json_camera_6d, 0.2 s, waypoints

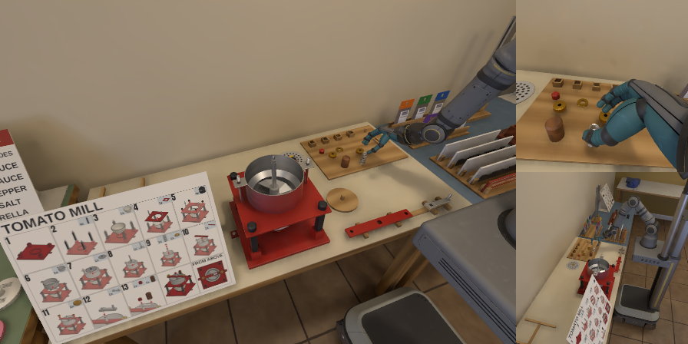R 390 -90 862, -56 57 60, 3 -71 71, 41, tips 13 13 104, 17 66 105, 4 67 105. Base. Camera 1409, -6 -73 -68
{"arm": {"position": [0.390, -0.090, 0.862], "rotation": [-0.828, -0.415, -0.378, 0.032, -0.707, 0.707], "gripper": 0.041, "thumb": [0.013, 0.013, 0.104], "index": [0.017, 0.066, 0.105], "middle": [0.004, 0.067, 0.105]}, "base": [0.000, 0.000, 0.000]}

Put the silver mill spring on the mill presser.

{"arm": {"position": [0.389, -0.091, 0.861], "rotation": [-0.924, -0.233, -0.303, -0.054, -0.705, 0.707], "gripper": 0.037, "thumb": [0.013, 0.015, 0.104], "index": [0.017, 0.064, 0.105], "middle": [0.004, 0.064, 0.105]}, "base": [0.000, 0.000, 0.000]}
